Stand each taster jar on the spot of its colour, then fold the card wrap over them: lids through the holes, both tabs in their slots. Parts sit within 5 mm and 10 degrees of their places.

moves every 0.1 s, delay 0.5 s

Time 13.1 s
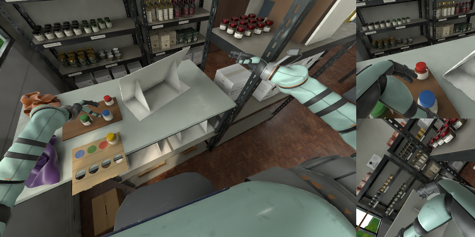C555 R556562364401490514511522597081t513490603i518589604m503590605e627570268 L402621348551580532554499416070t513502605i518419606m503419605e386596240

L492504516
L495502509
L498500502500499501500
hold
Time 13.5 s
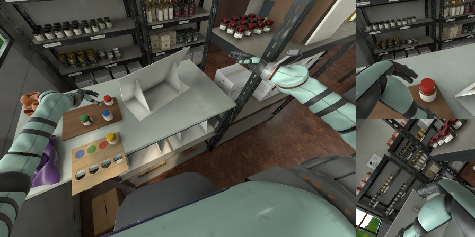C555 R556562364401490514511522597081t513490603i518589604m503590605e627570268 L396621365549580535559499419070t513502605i518419606m503419605e392591256

hold
hold
hold
L502505500t500496500i500504500m500505500
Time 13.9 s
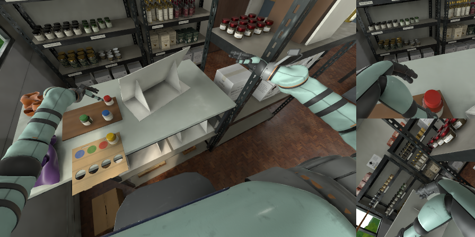C555 R556562363401490514511522597081t513490603i518589604m503590605e627570268 L392623372548580537561500421070t513502605i518419606m503419605e396587264

L504511502
L505514504
L505515504t500497500i500503500m500505500
L505515503t500497500i500504500m500505500
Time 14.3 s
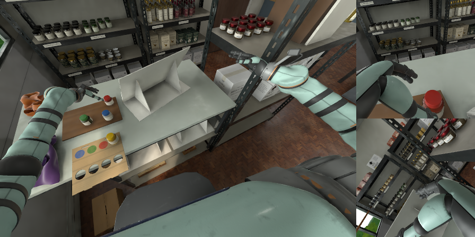C555 R556562363401490513511522597081t513490603i518589604m503590605e627570268 L392623373547580537562500421070t513502605i518419606m503419605e396587264

L505514503t500497500m500505500
L505511502t500497500i500504500m500505500
L504509501t500497500i500504500m500505500
L502507501t500497500m500505500
